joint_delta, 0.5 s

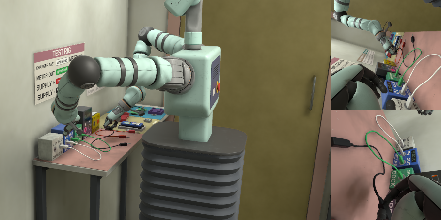R joints 98 56 -142 124 -8 -47 107, 407 -202 44, 39 -20 -90, 47 88 1, 3, tips 15 27 91, 15 48 92, 5 37 53. L joints 80 75 -106 115 9 14 29, 430 155 132, 42 -30 -86, 8 95 -30, 8, tips 15 -25 91, 15 -54 92, 6 -36 62. Torso joints 333. Base. Camera -278 1605 651, 22 -94 -25, -97 -24 6

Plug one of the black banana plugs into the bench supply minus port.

R475536533467404609443498t501509495i501492496m500500500 L492498506497492500505500t501500500i500500500m500500500 T502 B500500500
